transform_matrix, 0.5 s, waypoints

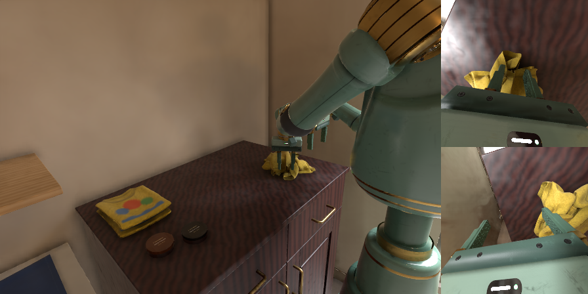R 397 -281 96, 0 0 -100, 0 100 0, 110. L 422 -80 49, 0 0 -100, 85 53 0, 39. Base. Camera -78 726 487, 69 -63 -35, -69 -72 -6
right matrix: -1.000 0.000 -0.001 0.397 0.000 1.000 0.000 -0.281 0.001 0.000 -1.000 0.096; gripper: 0.110
left matrix: -0.535 0.845 -0.004 0.422 0.845 0.535 0.001 -0.080 0.003 -0.003 -1.000 0.049; gripper: 0.039
base: 0.000 0.000 0.000

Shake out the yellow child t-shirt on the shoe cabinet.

right matrix: -1.000 0.000 0.000 0.397 0.000 1.000 0.000 -0.281 0.000 0.000 -1.000 0.096
left matrix: -0.538 0.843 -0.006 0.418 0.843 0.538 0.001 -0.082 0.004 -0.004 -1.000 0.048; gripper: 0.022
